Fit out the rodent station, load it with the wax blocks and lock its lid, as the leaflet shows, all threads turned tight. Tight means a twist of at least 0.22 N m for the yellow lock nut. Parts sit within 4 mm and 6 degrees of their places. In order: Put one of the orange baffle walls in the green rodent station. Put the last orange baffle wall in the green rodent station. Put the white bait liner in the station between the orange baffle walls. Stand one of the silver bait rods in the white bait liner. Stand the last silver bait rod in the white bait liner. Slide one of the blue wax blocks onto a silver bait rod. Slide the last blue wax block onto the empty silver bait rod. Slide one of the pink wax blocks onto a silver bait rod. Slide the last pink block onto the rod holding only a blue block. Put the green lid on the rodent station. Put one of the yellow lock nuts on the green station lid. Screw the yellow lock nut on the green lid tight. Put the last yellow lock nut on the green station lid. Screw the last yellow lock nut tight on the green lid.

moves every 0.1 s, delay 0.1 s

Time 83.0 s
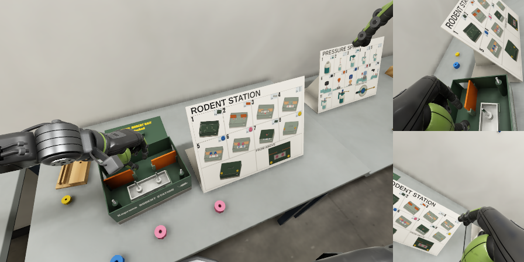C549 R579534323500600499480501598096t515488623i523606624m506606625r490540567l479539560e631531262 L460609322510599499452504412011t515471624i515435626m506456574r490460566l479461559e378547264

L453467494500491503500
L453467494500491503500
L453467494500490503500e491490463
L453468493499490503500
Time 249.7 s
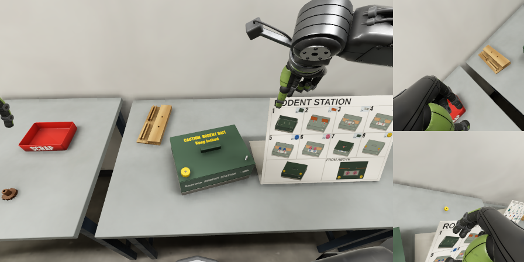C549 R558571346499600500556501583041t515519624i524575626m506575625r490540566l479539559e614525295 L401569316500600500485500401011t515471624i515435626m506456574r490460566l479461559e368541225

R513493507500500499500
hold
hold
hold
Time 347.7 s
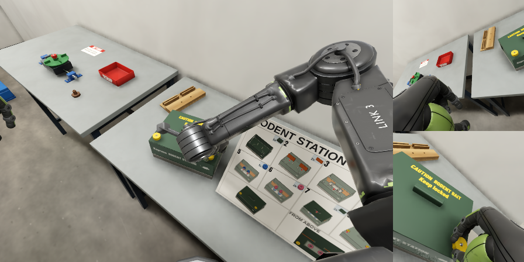C549 R511625335499600500551500586012t510535622i523554622m507569625r491541558l479540553e567542325 L402570316500600500485500401011t515471624i515435626m506456574r490460566l479461559e370542225

R507499499500521500500t513527488i499500500r499501499l500501499 Le500502500
Rt506527488i499496499m497471487
Rt500526487i499490497m498477491r499501499l500501499
R502498493499501500500t497516492i498486495r500501499
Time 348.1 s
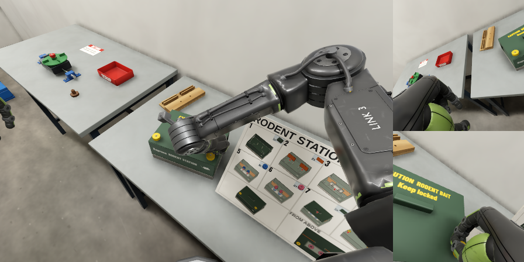C549 R512624336500600501569500573000t523551616i523557623m508560623r490541557l478541551e564544325 L402569316500600500485500401011t515471624i515435626m506456574r490460566l479461559e369541224

Rt496510495i498487495m497487495r500502499
R500499493t496506498i498487496m498489496
Rt496503500i498489497m499491497
Rt496497502i499491498m499494498
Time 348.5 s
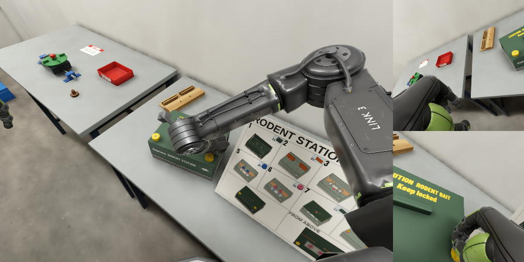C549 R511624336500600501569500572000t521553617i524559625m506558624r490543556l478541551e563544325 L402569315500600500485500401011t515471624i515435626m506456574r490460566l479461559e369542224

Rt495494503i499493498m499495498
Rt495492504i500494498m499497499
Rt495491504
Rt495490504i499496499m500499500r500499501l500500501
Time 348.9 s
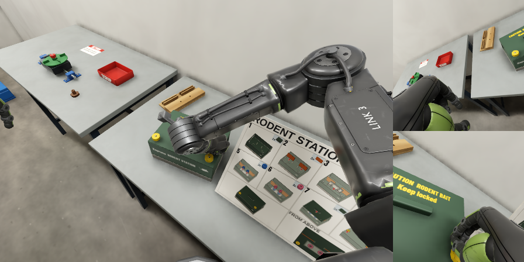C549 R511623336500600501569500572000t521550619i524559625m506557624r490543556l478541551e563544325 L402569316500600500485500401011t515471624i515435626m506456574r490460566l479461559e369542224

Rt495489504r500499502l501500502
Ri499497499r500499503l501499503
Rt495489504m501500500r500499503l501499503
Rt495486504i500501499m500503500r500499503l500499503
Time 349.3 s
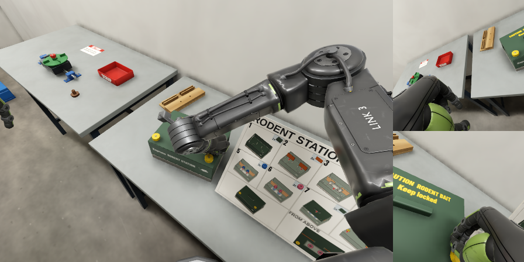C549 R511623336500600501569500572000t520549620i524558626m506556625r490542558l479541553e563544326 L402569316500600500485500401011t515471624i515435626m506456574r490460566l479461559e369542225

Rr500499503
Rt494483505i500502500m500504501r500499505l500499504
Rt493482505r500499505l501499504
Rt492480505r500499503
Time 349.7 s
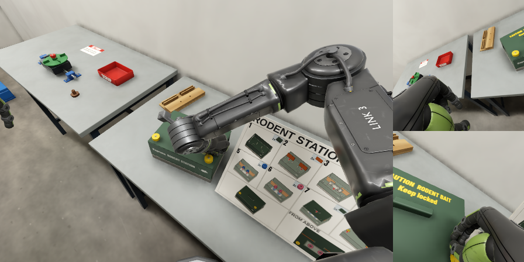C549 R511623336500600501569500572001t520544621i524560625m506560625r490540563l478539557e563544325 L402569316500600500485500401011t515471624i515435626m506456574r490460566l479461559e369542225

Rt491479504r500500502
Rt490478503
Rt490478503
Rt489479503
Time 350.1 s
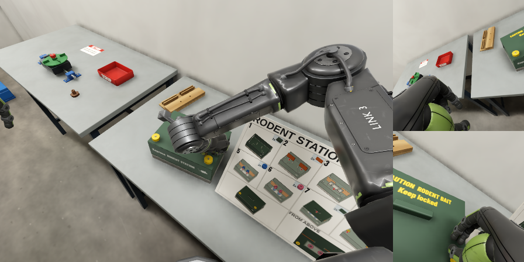C549 R511623336500600501570500572008t519538623i524561625m506561625r490540566l479539559e563544325 L402569316500600500485500401011t515471624i515435626m506456574r490460566l479461559e369542224

Rt489479502
Rt488480502
Rt488480502
Rt488481501
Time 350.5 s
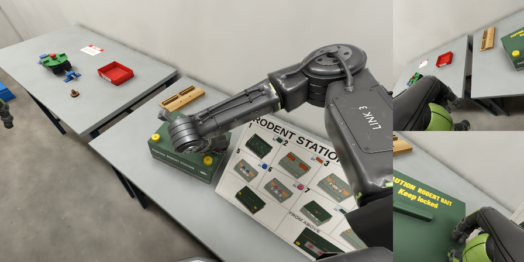C549 R511623337499600501570500572012t517534624i524561625m506561625r490540566l479539559e563544325 L402569316500600500485500401011t515471624i515435626m506456574r490460566l479461559e369542224

Rt488482501
Rt488483501
hold
Rt488484500
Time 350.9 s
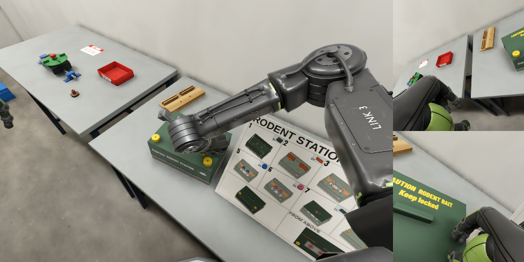C549 R511623337499600501570500572015t516531625i524561625m506561625r490540566l479539559e564544325 L402569316500600500485500401011t515471624i515435626m506456574r490460566l479461559e369542224

Rt488485500
Rt489487500
hold
Rt490489500
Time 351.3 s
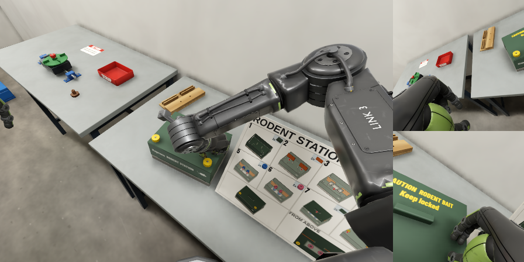C549 R511623336499600501570500572017t514529625i524561625m506561625r490540566l479539559e564544325 L402569316500600500485500401011t515471624i515435626m506456574r490460566l479461559e369542224

Rt490490500
hold
Rt491492500
Rt492493500
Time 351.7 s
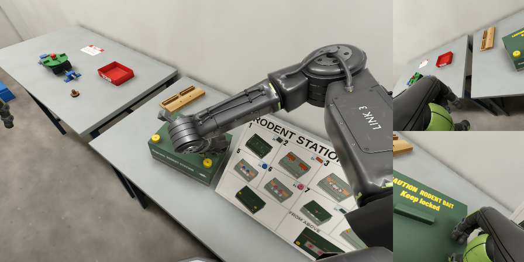C549 R511623336499600501570500572017t513528625i524561625m506561625r490540566l479539559e564544325 L402569316500600500485500401011t515471624i515435626m506456574r490460566l479461559e369542224

Rt492494500
Rt493495500
hold
Rt494496500
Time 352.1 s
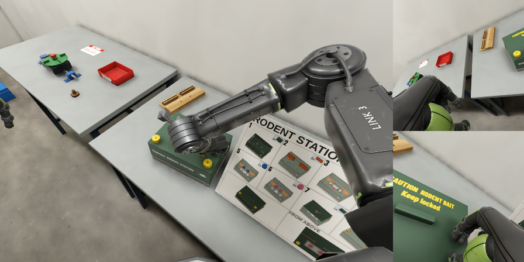C549 R511623336499600500570500572017t512528625i524561625m506561625r490540566l479539559e564544326 L402569316500600500485500401011t515471624i515435626m506456574r490460566l479461559e369542225

R503500496t495485499i500512500m500511500
R504497498t496482499m500512500
R504492499t496481499i500510500
R503488498t496485499
R502487497
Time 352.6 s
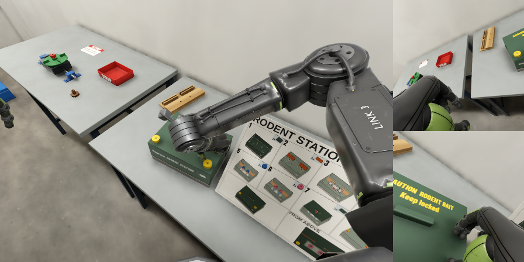C549 R512622336500600500569500572041t512515624i524572625m506572625r490540566l479539559e564543325 L402569316500600500485500401011t515471624i515435626m506456574r490460566l479461559e369542225

R501488498t500501500
R500491498500497500500t504509501
R500495496500492500500t505511501
R500498493500487500500e504493499
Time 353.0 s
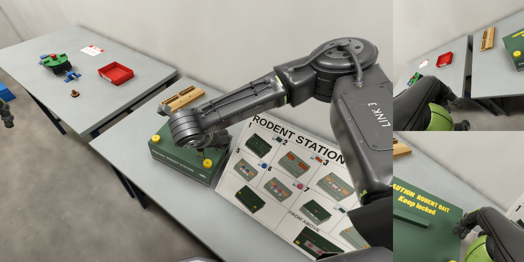C549 R512617336500600500568500573046t511512624i524573625m506573625r490540566l479539559e565541326 L402569316500600500485500401011t515471624i515435626m506456574r490460566l479461559e369542225

R500500492500484500500e506492499
R500500491500482500500t501502500
R500500490500480500500
R500499490500479500500
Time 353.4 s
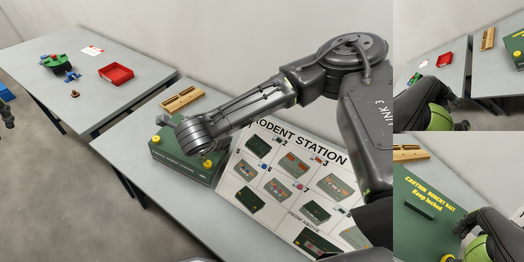C549 R511618333500600500550500587038t515520625i524573625m506573625r490540566l479539559e568539325 L402570316500600500485500401011t515471624i515435626m506456574r490460566l479461559e369542225

R500499491500480500500
R500500491500481500500
R500500492500483500500e510493497
R500499494500486500500
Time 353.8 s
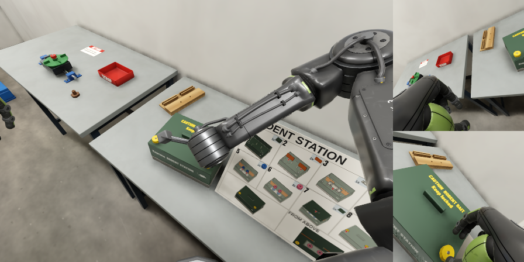C549 R511618329500600500522500598037t515520625i524573625m506573625r490540566l479539559e573537324 L402570316500600500485500401011t515471624i515435626m506456574r490460566l479461559e369542225

R500499495500491500500
R500499497500496500500
hold
hold
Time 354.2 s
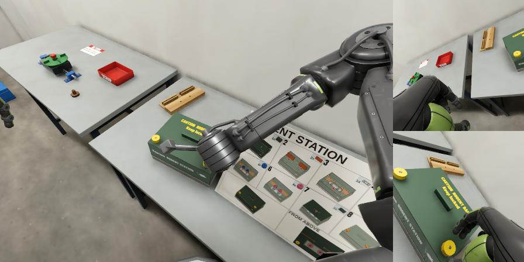C549 R511617327500600500508500600037t515520625i524573625m506573625r490540566l479539559e575535323 L402569316500600500485500401011t515471624i515435626m506456574r490460566l479461559e369542225

hold
R501500499501495501500
R501501499501490501500
R501504500500488500500
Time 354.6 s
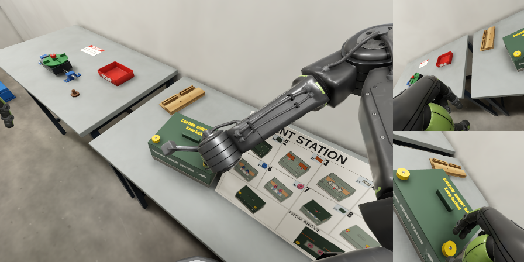C549 R510618327499600500503500600037t515520625i524573625m506573625r490540566l479539559e576535323 L402569316500600500485500401011t515471624i515435626m506456574r490460566l479461559e369542225

R501506500500489500500
R501509500500493500500
R501510499
R501510499
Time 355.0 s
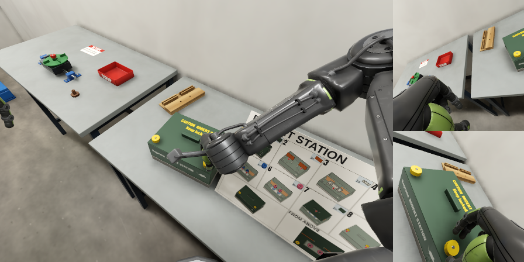C549 R510621328500600500490500599037t515520625i524573625m506573625r490540566l479539559e579536322 L402569316500600500485500401011t515471624i515435626m506456574r490460566l479461559e369542225

R501508499
hold
hold
hold
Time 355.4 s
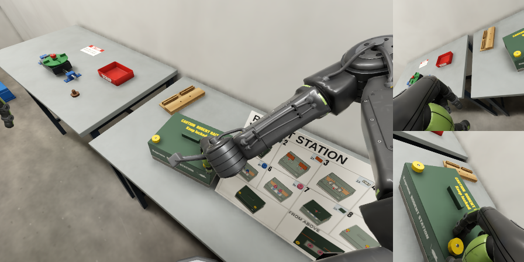C549 R510624327499600500490500599037t515520625i524573625m506573625r490540566l479539559e578539322 L402569316500600500485500401011t515471624i515435626m506456574r490460566l479461559e369542225

Rt500512500i500489500m500489500
Rt501515497i499493499m500493498r500500499l500500499
Rt504536487i498482495m499483493r500500497l500500498
Rt507550470i497475489m499476487l500500497
R501499502t508552465i497472487m499474486r500500497
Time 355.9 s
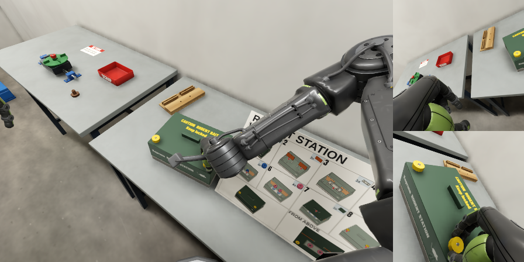C549 R510624327500600500490500599019t515530623i523564624m505564623r490540564l479539558e579539323 L402569316500600500485500401011t515471624i515435626m506456574r490460566l479461559e369542225

Ri495472487m501476488r500500497l501501497
R502498503501503500500t510550467i494475488r500500497
R502498503501506500500t510548470i496475489m502477488r500500497l501501498e494497502
R501499503500510500500t508543475i495479491m500479490r500500497l500500498
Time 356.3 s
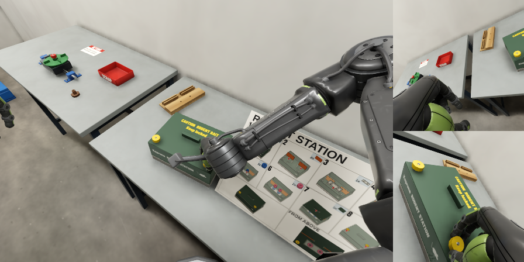C549 R511624327500600500492500600015t515532623i527561624m506563624r490540561l479540555e578539323 L402569316500600500485500401011t515471624i515435626m506456574r490460566l479461559e369542226

R500499503500514500500t505538481i492484494m499483493l500500498
R500498502501517500500t505531486i492489496m500487495r500501497l500500498
R502499503501519500500t506524491i495491497m500489496l500501498
R504499503501523500500t509517495i497495498m502492497e484507504
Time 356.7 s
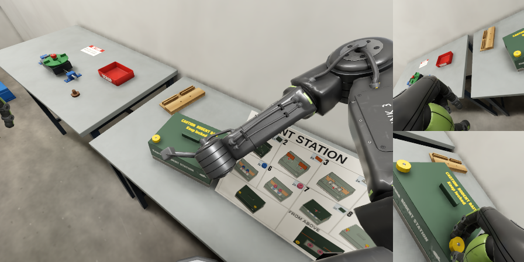C549 R510624327500600500512500599016t510531623i525561624m505564625r490541557l479540552e574540324 L402569316500600500485500401011t515471624i515435626m506456574r490460566l479461559e369542226

R504499502500528501500t510515496i497496499m501493498r499501499l500501499e481507504
R502499501500524501500t510515496i498496499m500495498l500501499
R501499501501513500500t511520494i498494498m499493497r499502499l500501500
Rt512527491i498490497m499490496
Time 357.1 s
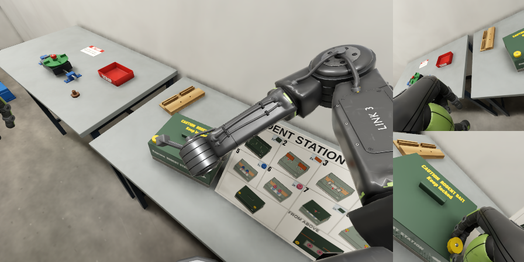C549 R511624328499600500542501591020t510528624i523563625m507563625r490542556l478542551e567544326 L402570316500600500485500401011t515471624i515435626m506456574r490460566l479461559e369542226

Rt513533487i498487495m499487494
R501499501500501500500t514536484i498485494m499486493
hold
Rm500488494
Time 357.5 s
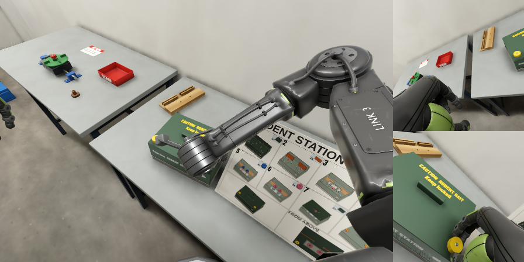C549 R511624327500600500543500590017t510530623i524563625m505561624r490543556l478542551e566545326 L402570316500600500485500401011t515471624i515435626m506456574r490460566l479461559e369542226

R500499502501504500500t515533485i497484494m500489495
R500499502501516500500
R500499502500524501500t516531487i497485495m500490496
R500499502500518501500t517530488m500491497
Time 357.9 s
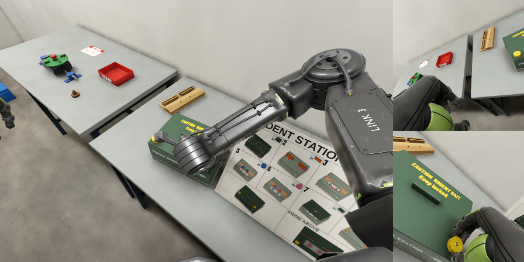C549 R510624328500600500555500583017t509530623i525563625m505561624r490543556l478542551e564546326 L402570316500600500485500401011t515471624i515435626m506456574r490460566l479461559e369542226

R502499501500508500500t513528489i496487495
Rt511526490i497489496m500490496
Rt511525490m500491496
R502499500501504500500t511524491i497490496
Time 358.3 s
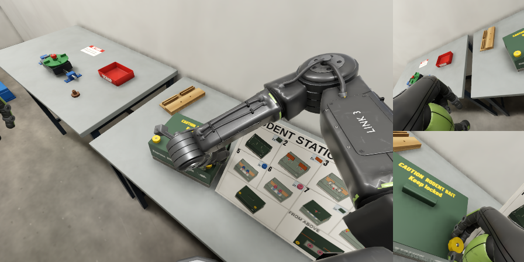C549 R511624328500600500564500577018t515530624i524563625m505563624r490543556l478542551e563548326 L402570316500600500485500401011t515471624i515435626m506456574r490460566l479461559e369542225

R502499501501516500500e492503501
R502499501500525500500t510526490i497488496e487502501
R501499501500519500500t510530487i498486495m500490496
Rt511534485i498484494m500488495
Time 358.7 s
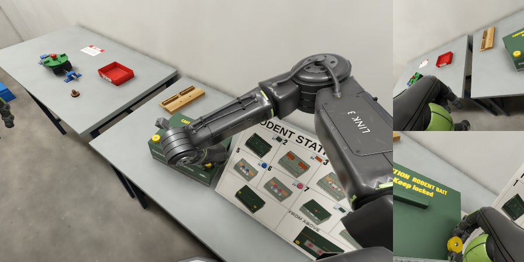C549 R511624328500600499579500561018t514530624i523563625m505562624r490543556l478542551e560548327 L402569316500600500485500401011t515471624i515435626m506456574r490460566l479461559e369542226

hold
Rt513534484
Rt509525491i498488496m500491496
Rt503507498i499497499m500497499
Rt500499500i500501500m500501500
Rt501497500i500504500m500503500
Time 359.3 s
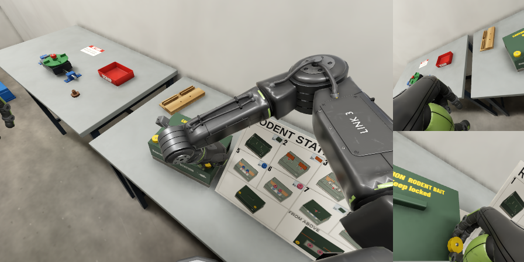C549 R511624328500600499581500559019t512529624i523564624m506563624r490543556l478542551e559549326 L402569316500600500485500401011t515471624i515435626m506456574r490460566l479461559e369542226

Rt501495500i500506500m500506500r500500501
Rt503493500i501508500m500508500r500499502l500500503
Rt504494500i501504501m500506501r500498506l501498505
Rt502498501r500499504l501498506
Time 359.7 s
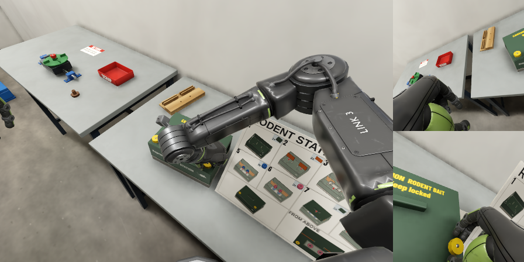C549 R511624328500600500581500559033t514522624i523571625m506570624r490542558l478542553e559549326 L402569316500600500485500401011t515471624i515435626m506456574r490460566l479461559e369542225

Rm501501501r501497504l500499503
Rr500498503l500500502
Rt500501500r500499503l500500502
R501498500r500500502
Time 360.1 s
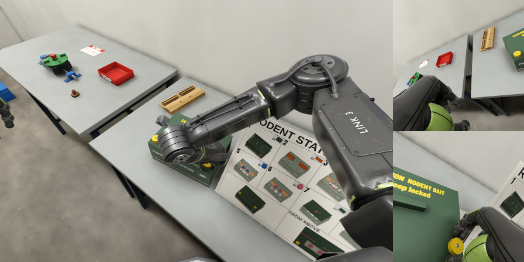C549 R511624328500600500581500559035t515521625i524571625m507572625r490539563l478540557e559549326 L402569316500600500485500401011t515471624i515435626m506456574r490460566l479461559e369542225

hold
R502496499r500501501
R502493499r500501501l501499501e500493501
R501487499r500501501e498483500
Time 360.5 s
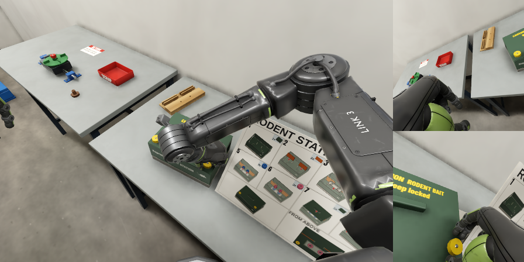C549 R511623328500600500581500559034t515522625i524571625m507572625r490540565l478540559e559548326 L402569316500600500485500401011t515471624i515435626m506456574r490460566l479461559e369542225

R500480499501498500500e496475499
R500470499500491500500e504471498
R501461499500483500500e508459494
R501453500500476501500e516451490
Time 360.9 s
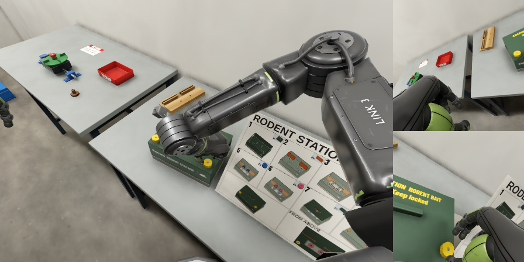C549 R511613328500600500575500566034t515522625i524571625m507572625r490540566l479539560e560539326 L402569316500600500485500401011t515471624i515435626m506456574r490460566l479461559e369542225

R502451498500472500500e523457487
R501453499500476500500e525468487
R501464499500482500500e521479489
R501480499500491500500
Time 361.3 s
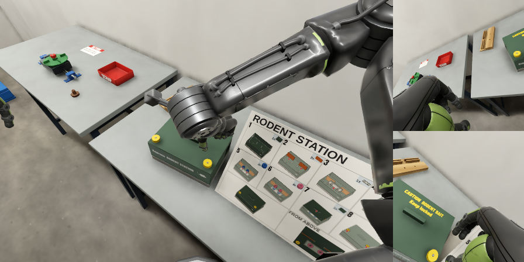C549 R511593328500600500548500588034t515522625i524571625m507572625r490540566l479539560e568521321 L402569316500600500485500401011t515471624i515435626m506456574r490460566l479461559e369541225

hold
hold
hold
hold
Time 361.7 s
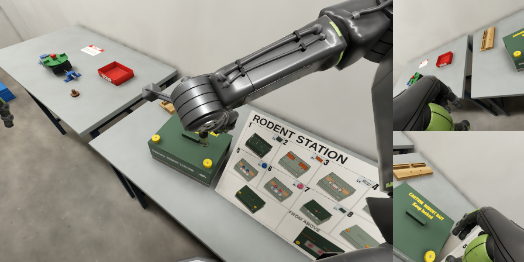C549 R511590328500600500543500590034t515522625i524571625m507572625r490540566l479539560e571518319 L402569316500600500485500401011t515471624i515435626m506456574r490460566l479461559e369542225

hold
hold
hold
hold
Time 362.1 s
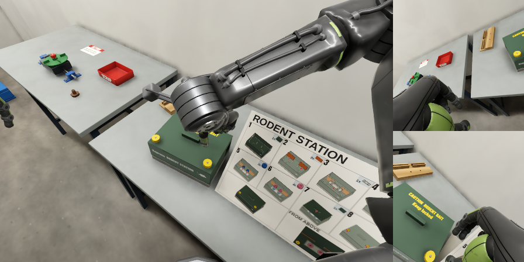C549 R511591328500600500543500590034t515522625i524571625m507572625r490540566l479539560e571518319 L402569316500600500485500401011t515471624i515435626m506456574r490460566l479461559e369542225

hold
hold
hold
hold
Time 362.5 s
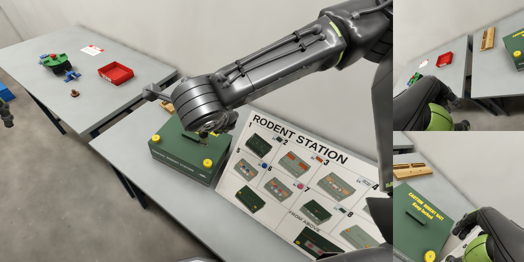C549 R511591328500600500543500590034t515522625i524571625m507572625r490540566l479539560e571518319 L402569316500600500485500401011t515471624i515435626m506456574r490460566l479461559e369542225

hold
hold
hold
hold
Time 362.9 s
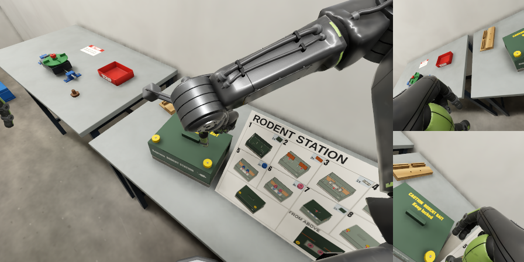C549 R511591328500600500543500590034t515522625i524571625m507572625r490540566l479539560e571518319 L402569316500600500485500401011t515471624i515435626m506456574r490460566l479461559e369542225

done
